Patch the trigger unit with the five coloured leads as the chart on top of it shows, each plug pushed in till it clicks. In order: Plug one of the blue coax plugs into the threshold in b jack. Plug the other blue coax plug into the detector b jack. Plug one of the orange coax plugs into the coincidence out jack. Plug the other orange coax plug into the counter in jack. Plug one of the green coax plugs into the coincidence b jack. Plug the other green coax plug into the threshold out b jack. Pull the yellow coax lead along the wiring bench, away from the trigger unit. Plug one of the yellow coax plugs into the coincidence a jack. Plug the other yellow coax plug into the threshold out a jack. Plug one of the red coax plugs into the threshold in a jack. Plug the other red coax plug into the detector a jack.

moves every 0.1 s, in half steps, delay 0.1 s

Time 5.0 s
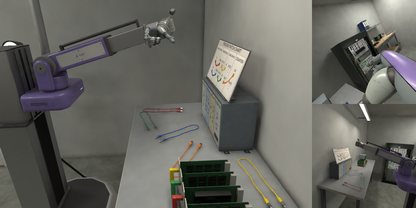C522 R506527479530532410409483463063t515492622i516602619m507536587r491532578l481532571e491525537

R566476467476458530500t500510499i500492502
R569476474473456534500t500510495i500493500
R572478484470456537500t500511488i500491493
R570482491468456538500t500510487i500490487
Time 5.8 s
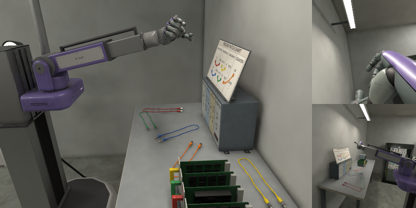C522 R535520473564525427459431440024t516518606i516578606m507536587r491532578l481532571e487534528

R556514524466462541500t501504499i501495500
R551520528466464541500t500502499i501495499
R549528531466464541500i500496500
R545536533466464541500t500502500
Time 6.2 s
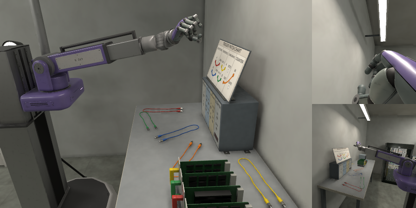C522 R548523478573529438497411454012t517526604i518569605m507536587r491532578l481532571e485538524

R539544535466466541500t500503500
R535550539464466542500t500501500i500497499m500500499r500499499l501500500
R528554540466466541500t500505498i501494497m500499496r500499496l501499497
R524562540466464541500t500501500i500501500m499500500r500500499l501500500
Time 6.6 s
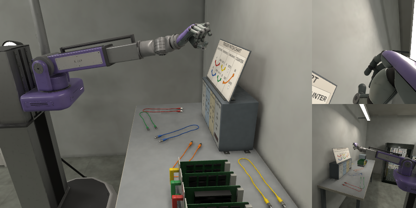C522 R557532486577537447532407481008t517528604i518566605m507536587r491532578l482532570e483542520

R519568540466464541500r500500501
R514574537464464542500i499503501m500501502
R509576535466464541500i500501500
R504580533467464540500
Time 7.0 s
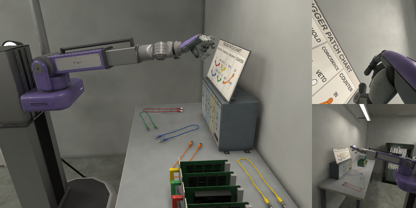C522 R561546494576547455558420514006t517529604i518566605m506536587r492531578l482532570e482546516

R499586533467462540500
R496590530467460540500
R491590526469460540500
R490588522471460539500
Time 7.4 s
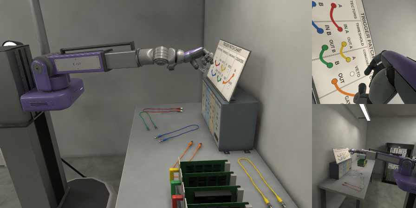C522 R562564502572558462569446548007t517529604i518566605m506537587r492531578l482532570e483550512

R484590518471460539500
R480590515472458541500
R474588511474456540500
R468584507478456540500
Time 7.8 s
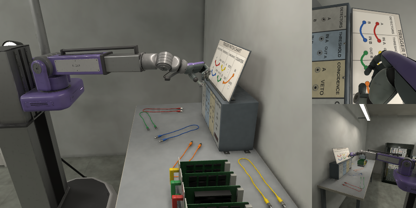C522 R559584506565569468561478576007t517529604i518566605m506537587r492531579l482532570e487554507

R461584502480456539500
R457582497481456541500
R451576493483454540500
R444572492486454543500
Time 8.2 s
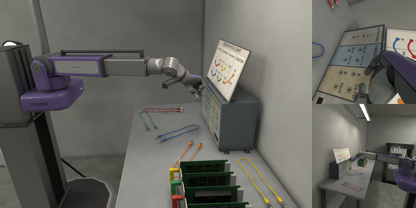C522 R551602507554580475536505593007t517529604i518566605m506537587r492531579l482532570e493558501

R437566486491454543500
R433562481492454543500
R431554478497454543500
R428548475499454544500
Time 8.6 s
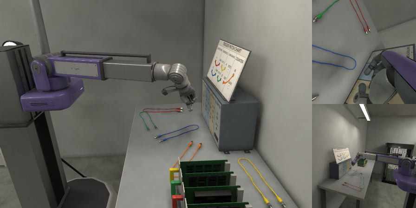C522 R538617505536591482500519598007t517529604i518566605m506537587r492531579l482532570e500564495

R427540473502454545500
R426534471505456546500
R433530470508462544500
R444528472508468538500
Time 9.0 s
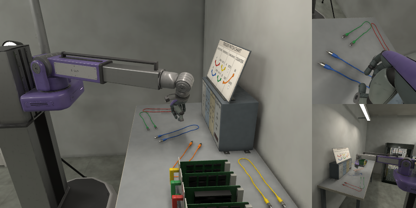C522 R522626499511599491463513592007t517529604i518566605m506537587r492531579l482532570e507571489

R463532481505480526500
R481536491504490514500
R493524499
R497508499
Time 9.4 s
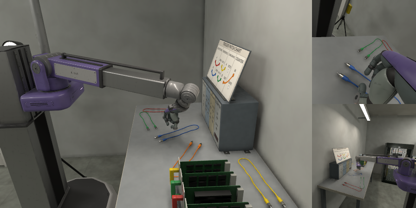C522 R514633495493600496448500585007t517529604i518566605m506537587r492531579l482532570e512580485

hold
hold
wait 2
R498496501
hold
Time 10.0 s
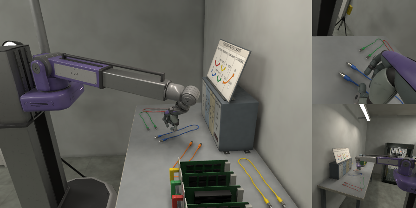C522 R513635495493600496447500585007t517529604i518566605m506537587r492531579l482532570e512582485

hold
hold
R485512500
R471528499498500501500
R465544500
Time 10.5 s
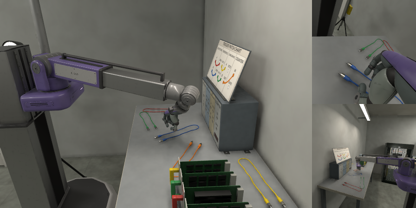C522 R513635495493600496447500585007t517529604i518566605m506537587r492531579l482532570e511582485

R470552500500498500500
R478550501
R487538501
R494526501
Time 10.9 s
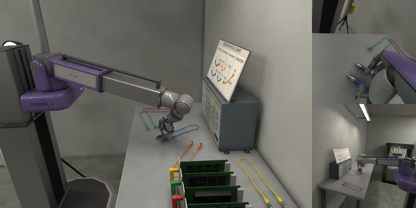C522 R507645495492600495447500585007t517529604i518566605m506537587r492531579l482532570e506591486

R498518501
hold
R498502501
hold
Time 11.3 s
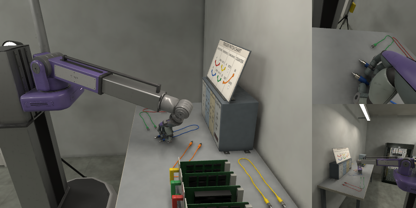C522 R506650495492600495447500585007t517529604i518566605m506537587r492531579l482532570e505595486

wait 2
R497500499
R497506499
R498510501
R500510500499500498500
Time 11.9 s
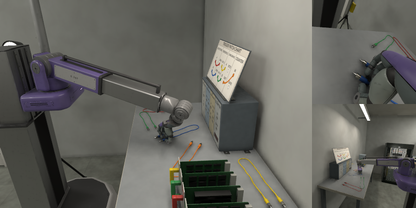C522 R506651495492600495447500585007t517529604i518566605m506537587r492531579l482532570e505595486

R500510500
R500498500500500500500
hold
Ri499500501
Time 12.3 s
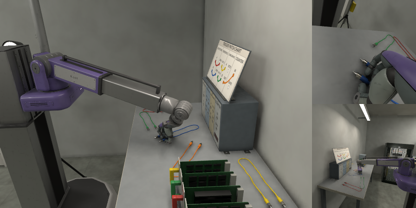C522 R506651495492600495447500585007t517529604i518566605m506537587r492531579l482532570e505596486

R497498499
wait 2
Rt500503500i500497500
Rt500505500i501495499
hold
Rt500503500i501495499
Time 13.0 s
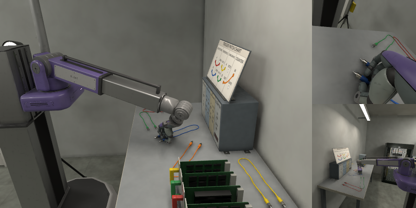C522 R506651495492600495447500585002t517533604i518562605m506537587r492531579l482532570e505596486

Ri500496499
Rt500502500i500496499
Rt500503500i500496499
R500500500t501507496i501492496m500499498r500500498l500500499
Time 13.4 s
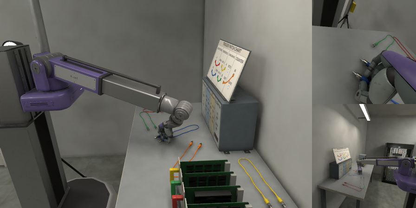C522 R506651495492600495447500585000t517535604i519558604m506537587r492531579l482532570e505596486

R500504500t502516489i503485489m500498496r500499496l501499497
R498506501t503523482i505480482m500498496r500499496l502499496
R498506501t504522484i505481484m500498496r500499496l502499496
Rt504524483i505481485m500498496r500499496l502499496
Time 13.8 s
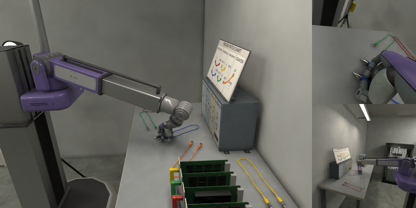C522 R506652495492600495447500585000t517537603i520555601m507535583r492530575l483531567e505596486

Rm500499496r500499496l501499496
Ri505480485m500499496r500499496l501499496
Rm500499496r500499496l501500497
Ri505480484m500499496r500499496l500500497
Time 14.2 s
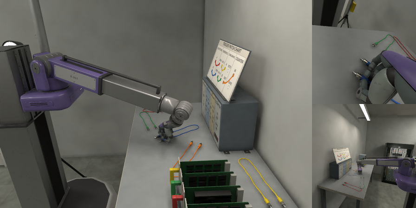C522 R506652495492600495447500585000t518538603i519556602m507533578r492529571l484530561e506596486

Rm500499496r500499496
R498504501m500499496r500499496l500500498
hold
Rt503523482m500500497r500500497l500501499
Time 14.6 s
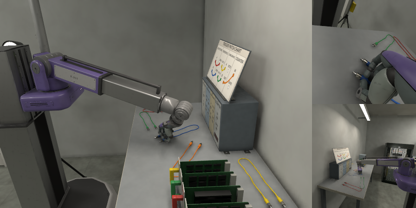C522 R506651495492600495447500585000t518538604i519556602m507532573r492528567l483530558e506596486

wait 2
R498492501m500501499r500501498
R498484501
R499466503499504498500
R500452504498508496500
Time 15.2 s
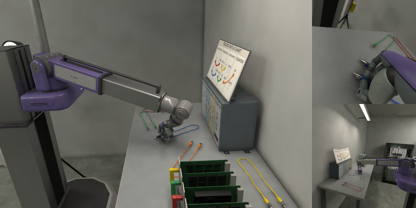C522 R506650495492600495447500585000t517538604i519556603m507533570r492529565l483531557e505595486

R502448510498522490500
R505454515497536484500t504523480r499500498
R509462520498548479500
R510468522499554478500
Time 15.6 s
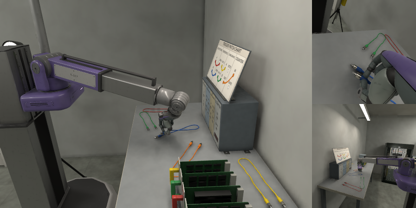C522 R507641497498600494460504591000t518538604i519556603m507533570r492529564l483531557e500586486

R510474524501558478500
R510478524503558477500
R512480523505556476500
R512482523507556477500
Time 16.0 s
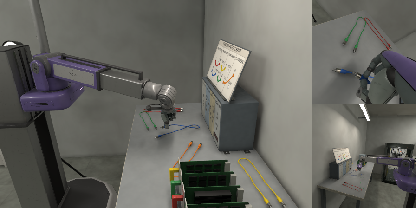C522 R510635502510599493500507600000t518538604i519556603m507533570r492529564l483531557e486580489

R512482523510558478500
R513484525511558480500
R513484525513558479500
R515486524514556481500
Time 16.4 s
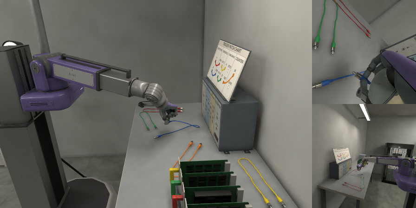C522 R514632507521597492540499592000t518538604i519556603m507533570r492529564l483531557e473579495

R515486524516556482500
R515488524517556484500
R515488524518558486500
R515488524518556486500
